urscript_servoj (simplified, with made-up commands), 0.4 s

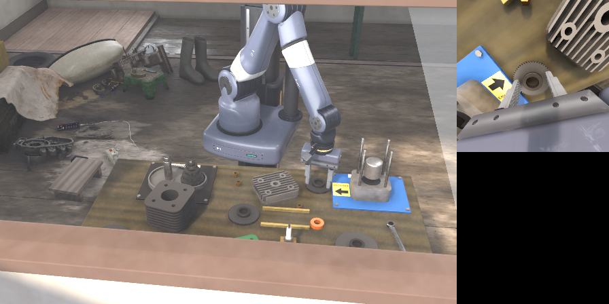R joints -60 38 104 0 38 60, 251 332 19, 0 0 -100, 0 -100 0, 54. Torso joints 504. Base. Camera 1474 539 961, -76 -32 -56, -37 93 -2
servoj([-1.0470, 0.6601, 1.8213, -0.0011, 0.6600, 1.0474])
rq_move(129)
set_torso([0.504])
set_base([0.000, 0.000, 0.0000])

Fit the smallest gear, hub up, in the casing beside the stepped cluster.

servoj([-1.0462, 0.6615, 1.8208, -0.0009, 0.6595, 1.0465])
rq_move(220)
